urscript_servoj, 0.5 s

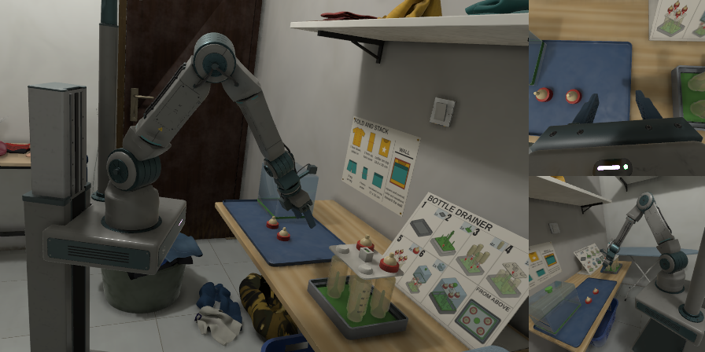R joints 23 29 38 126 -115 3 -92, 560 129 144, 48 30 -83, 53 -85 0, 65. Torso joints 511. Base. Camera 421 -1071 625, 0 96 -29, 99 4 12
servoj([0.4029, 0.5114, 0.6598, 2.1932, -2.0069, 0.0573, -1.5999])
rq_move(105)
set_torso([0.511])
set_base([0.000, 0.000, 0.0000])

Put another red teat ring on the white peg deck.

servoj([0.3392, 0.7690, 0.9559, 2.3165, -2.2068, 0.5876, -1.2386])
set_torso([0.512])
set_base([0.000, 0.000, -0.0004])
